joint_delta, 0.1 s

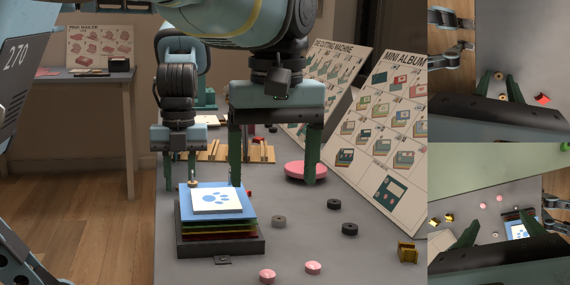R joints 122 54 -104 105 -89 80 -41, 496 -290 145, 0 -1 -100, -100 -3 0, 87. L joints 118 13 -123 111 -102 54 8, 377 27 14, 1 -7 -100, 100 -6 1, 34. Torso joints 417. Base. Camera 373 -842 348, 8 96 -27, 100 -8 0

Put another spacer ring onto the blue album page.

L501496500498502504501466 B500500500
